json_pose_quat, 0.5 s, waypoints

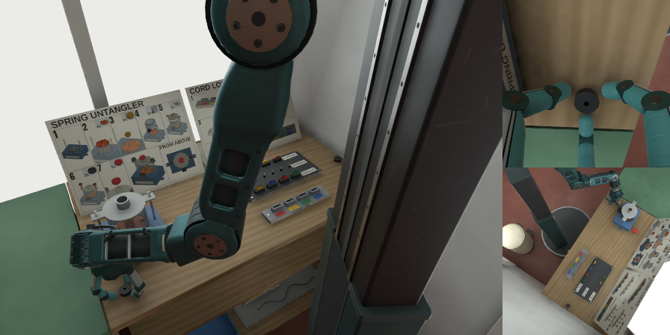R 400 -119 18, 0 0 -100, -6 100 0, 42, tips 0 -29 153, 25 15 152, -25 15 152. Base. Camera 107 386 759, -3 -80 -60, -100 4 0
{"arm": {"position": [0.400, -0.119, 0.018], "rotation": [0.001, -0.028, 1.000, 0.001], "gripper": 0.042, "thumb": [0.000, -0.029, 0.153], "index": [0.025, 0.015, 0.152], "middle": [-0.025, 0.015, 0.152]}, "base": [0.000, 0.000, 0.000]}

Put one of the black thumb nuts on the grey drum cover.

{"arm": {"position": [0.400, -0.118, 0.017], "rotation": [0.002, -0.028, 1.000, 0.000], "gripper": 0.031, "thumb": [0.000, -0.022, 0.153], "index": [0.021, 0.013, 0.152], "middle": [-0.021, 0.013, 0.152]}}
